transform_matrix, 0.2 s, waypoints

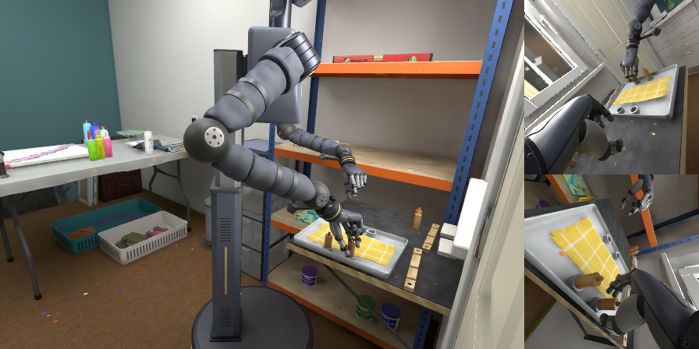R 260 -293 46, 37 -25 -90, 65 76 6, 38, tips 15 20 125, 24 73 125, 7 73 126, -10 41 60, -22 40 55. L 367 14 90, 1 -44 -90, -4 90 -44, 21, tips 15 -22 124, 15 -72 125, 7 -43 74, -10 -40 66, -21 -39 60. Base. Camera -49 -1012 482, 6 95 -29, 100 -5 4
right matrix: -0.663 0.652 0.368 0.260 0.605 0.756 -0.251 -0.293 -0.442 0.056 -0.895 0.046; gripper: 0.038; thumb: 0.015 0.020 0.125; index: 0.024 0.073 0.125; middle: 0.007 0.073 0.126; ring: -0.010 0.041 0.060; little: -0.022 0.040 0.055
left matrix: -0.999 -0.036 0.015 0.367 -0.039 0.899 -0.435 0.014 0.003 -0.436 -0.900 0.090; gripper: 0.021; thumb: 0.015 -0.022 0.124; index: 0.015 -0.072 0.125; middle: 0.007 -0.043 0.074; ring: -0.010 -0.040 0.066; little: -0.021 -0.039 0.060
base: 0.000 0.000 0.000

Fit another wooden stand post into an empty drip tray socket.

right matrix: -0.662 0.652 0.369 0.260 0.605 0.756 -0.251 -0.293 -0.442 0.057 -0.895 0.046; middle: 0.007 0.074 0.126; ring: -0.010 0.042 0.063; little: -0.021 0.039 0.058
left index: 0.014 -0.072 0.125; middle: 0.007 -0.044 0.074
